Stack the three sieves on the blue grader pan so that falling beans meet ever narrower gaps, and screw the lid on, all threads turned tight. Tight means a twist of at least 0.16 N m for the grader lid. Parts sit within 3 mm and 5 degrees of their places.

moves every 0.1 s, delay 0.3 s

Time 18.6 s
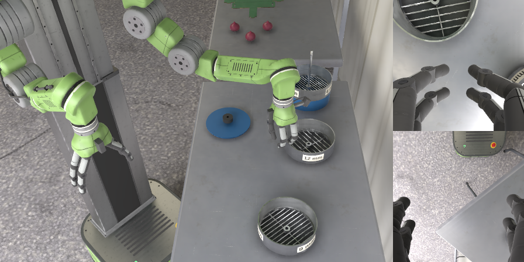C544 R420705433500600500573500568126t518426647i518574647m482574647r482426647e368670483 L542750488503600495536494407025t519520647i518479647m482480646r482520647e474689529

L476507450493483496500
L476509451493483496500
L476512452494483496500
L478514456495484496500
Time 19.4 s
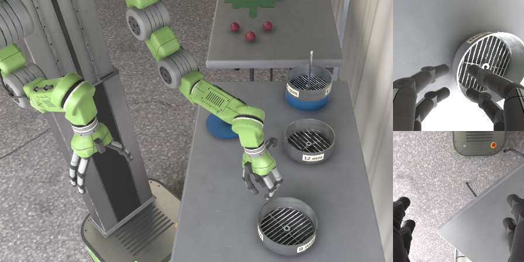C544 R420705433500600500573500568126t518426647i518574647m482574647r482426647e368670483 L525759446519597484574476437025t519520647i518480647m482480646r482520647e467692517

hold
hold
hold
hold
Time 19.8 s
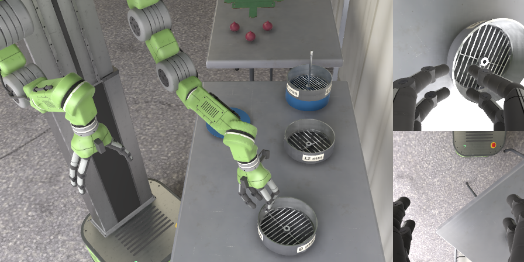C544 R420705433500600500573500568126t518426647i518574647m482574647r482426647e368670483 L524763442522596483577472442025t519520647i518480647m482480646r482520647e466692515

hold
L501500501
hold
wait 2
L500515502t500494500i500506500m500504501r500495500
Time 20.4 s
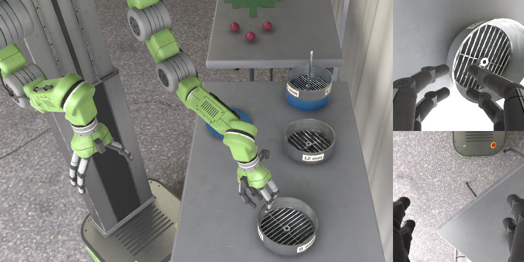C544 R420705433500600500573500568126t518426647i518574647m482574647r482426647e368670483 L524763442522596483577472442025t519520647i518480647m482480646r482520647e466692516

L500529503
L499530503t500494500i500506500m500505500r500494500
L500523501t500494500i500506500m500506500r500494500
L500514501t500494500i500506500m500506500r500494500
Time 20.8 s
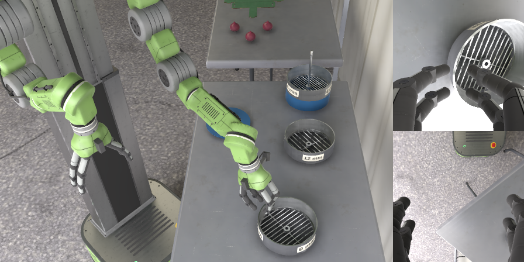C544 R420705433500600500573500568126t518426647i518574647m482574647r482426647e368670483 L524769443522596483577472442017t519516647i518483647m482482647r482517647e467692515

L499507501t500494500i500506500m500506500r500494500
Lt500494500i500506500m500506500r500494500
Lt500495500i500506500m500506500r500494500
L499500501t500499499i500501499m500503499
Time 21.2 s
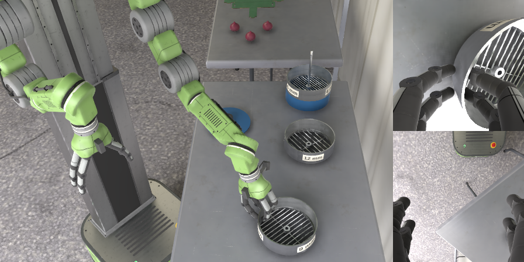C544 R420705433500600500573500568126t518426647i518574647m482574647r482426647e368670483 L524777443522596483577472442003t519509647i518490647m482488647r482510647e468692513

Lt500485492i500521489m500520489r500480489
Lt500473482i500538473m500537474r500464473
L500500501t500464474i500547460m500546461r500454459
Li500545461
